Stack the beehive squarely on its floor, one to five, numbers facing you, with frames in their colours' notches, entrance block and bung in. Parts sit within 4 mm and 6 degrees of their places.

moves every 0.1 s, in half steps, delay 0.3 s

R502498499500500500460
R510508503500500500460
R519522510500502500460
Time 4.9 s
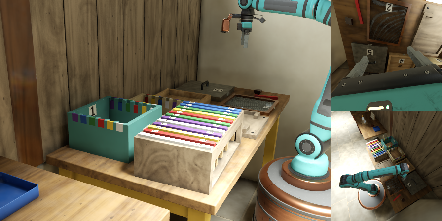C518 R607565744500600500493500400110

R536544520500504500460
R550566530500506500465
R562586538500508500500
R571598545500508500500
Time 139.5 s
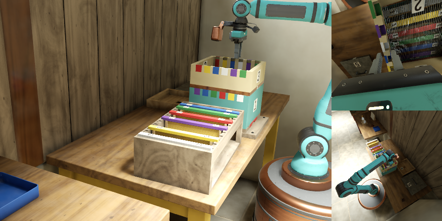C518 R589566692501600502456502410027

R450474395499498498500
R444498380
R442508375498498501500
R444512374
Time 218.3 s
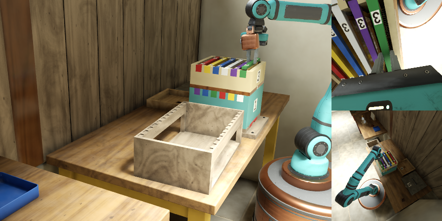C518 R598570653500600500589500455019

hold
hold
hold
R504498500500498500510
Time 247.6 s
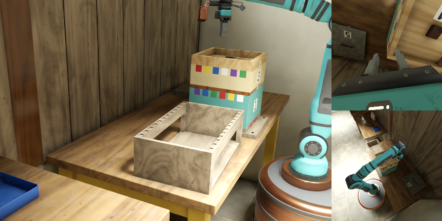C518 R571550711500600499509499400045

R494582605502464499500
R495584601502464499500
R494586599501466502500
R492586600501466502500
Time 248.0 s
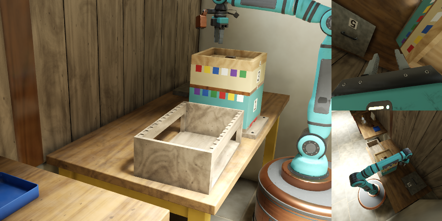C518 R569561732500600500532499405045

R492586600500466500500
R495584601502466499500
R494584599502466499500
R494584599503466501500
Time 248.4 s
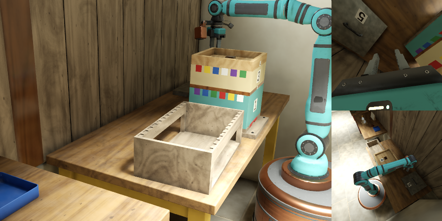C518 R567579752500600499554499416045

R494584599503466501500
R494584599502466499500
R494584599500466500500
R492584600500466500500
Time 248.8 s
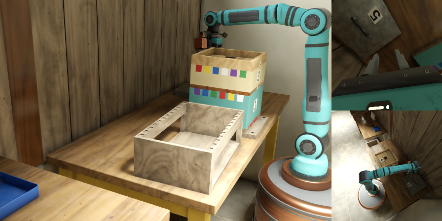C518 R566594769500600500570500429045

R493584597500466500500
R495580586503470501500
R495576575503474501500
R498560555503480501500
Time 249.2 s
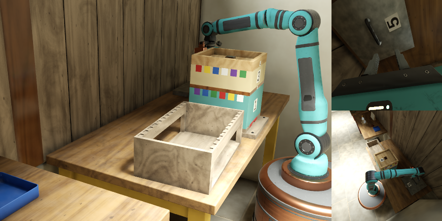C518 R564609787500600499583499445045

R498542539500486500500
R499520520
hold
R502500499
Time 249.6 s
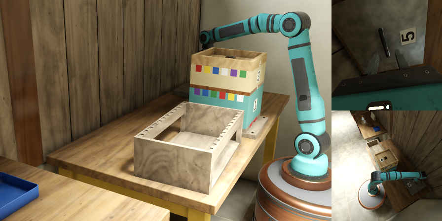C518 R563620798500600500590500456045

hold
hold
hold
hold
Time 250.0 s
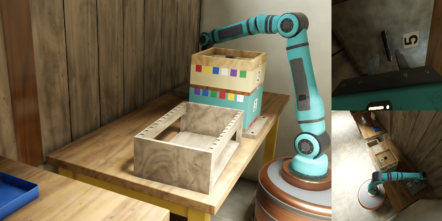C518 R563623800500600500591500457045

R501496497
R500496496
hold
R501496497
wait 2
R503514497
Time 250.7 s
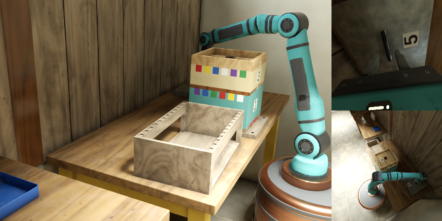C518 R563622799500600500591500457045

R502532495
R502554495
R501564497
R501560497
R502546499
R501526497
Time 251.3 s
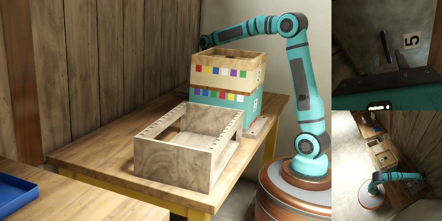C518 R563627799500600500590500457045

hold
hold
hold
R502496499500500500460
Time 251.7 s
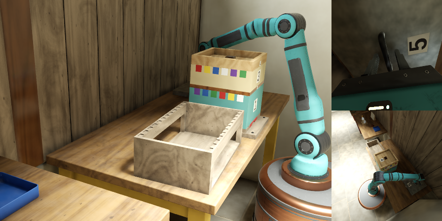C518 R563637799500600500590500457045

R502496499500500500460
R502496499500500500467
hold
hold
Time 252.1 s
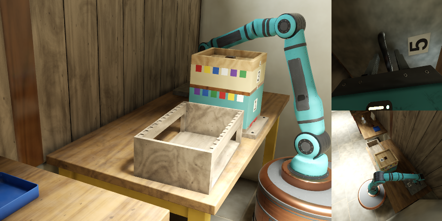C518 R563637799500600500590500457022

hold
R501478497
R501458497
R502422493
R502396488
R503372475
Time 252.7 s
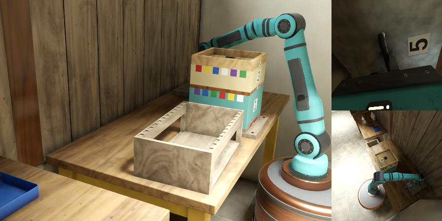C518 R563636799500600499591499457014

R505364464
R505366448
R507374437
R507378431
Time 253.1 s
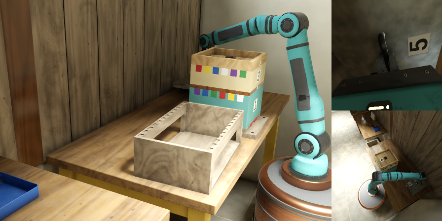C518 R563622797500600499591499457014

R507380426
R507382424
R507382424
R507382424
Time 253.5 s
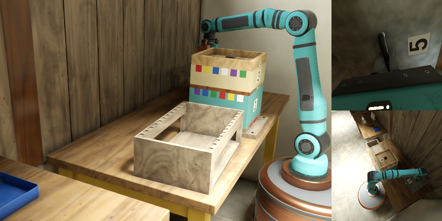C518 R564601788500600499590499457014

R507380424
R508380424
R508380424
R507382426
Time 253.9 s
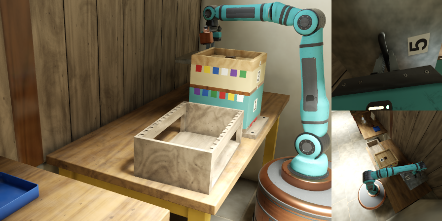C518 R565578773500600499590499457014

R506384422
R507392415
R509402402501502502500
R512426388
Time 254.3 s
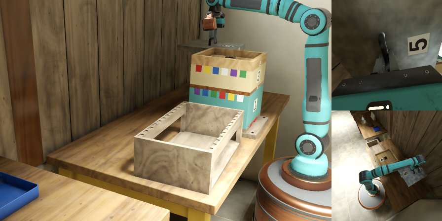C518 R567559760500600499590500457014

R511450375
R512474368
R511490364
R513498364500500500500
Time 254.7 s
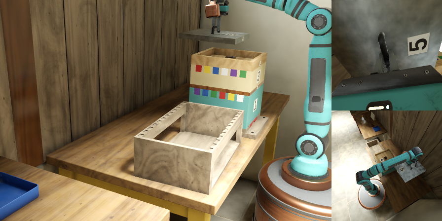C518 R568545746500600500590500456014

R512500362
R512500362
R510500363
R511502364
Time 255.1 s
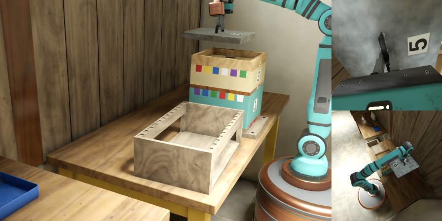C518 R570542720500600500590500456014

R511500364
R513502364
R512502366
R511510375
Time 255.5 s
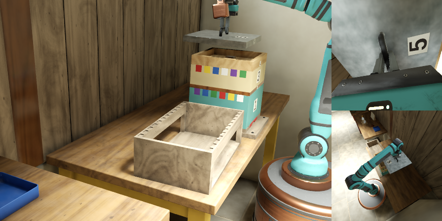C518 R573543696500600500590500456014

R510514389498500501500
R509514413
R505512438
R502506467
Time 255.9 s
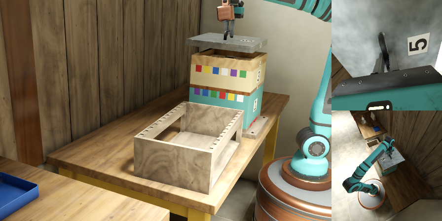C518 R575545674500600501590500456014

hold
R501496497
hold
hold
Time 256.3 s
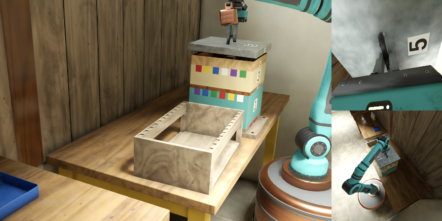C518 R576548664500600500590500456014

hold
hold
R503496501
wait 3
R503506503499500498500
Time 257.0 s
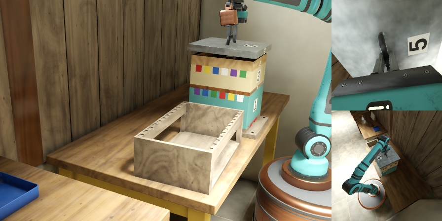C518 R575548664500600500590500456014

R505520502
R505530502497500497500
R503532503
R503528503
R503520501
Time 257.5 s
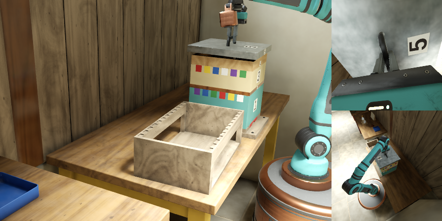C518 R576551664501600499590499456014

R502508499
hold
R502498499
hold
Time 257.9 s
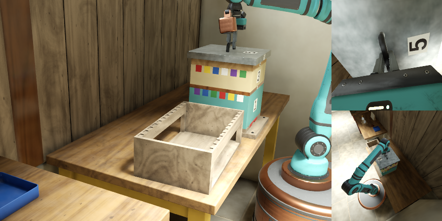C518 R576556664501600498590498456014

hold
R502494499
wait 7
R502498499500500500531
hold
hold
hold
hold
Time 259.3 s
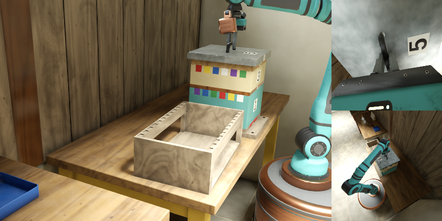C518 R576556664501600498590498456015

R503498501
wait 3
R503488501501500502540
R503472501501500502540
R503448501500500500540
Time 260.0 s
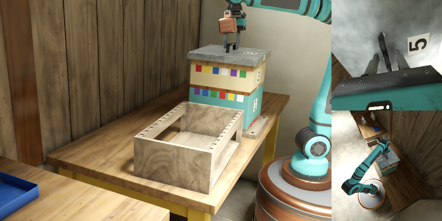C518 R576556664502600498590498456045

R502428499
R502410499
R502400499
R502404499
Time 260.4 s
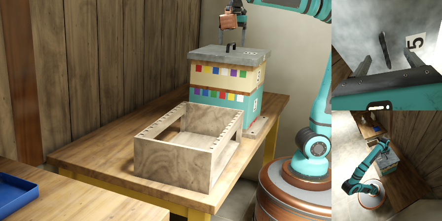C518 R576551664501600498590498456090

R503414501
R503434501
R503454501
R502474499
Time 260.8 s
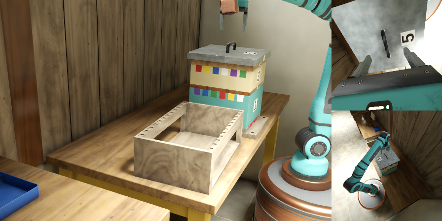C518 R576533664501600498590498456090

hold
hold
hold
hold
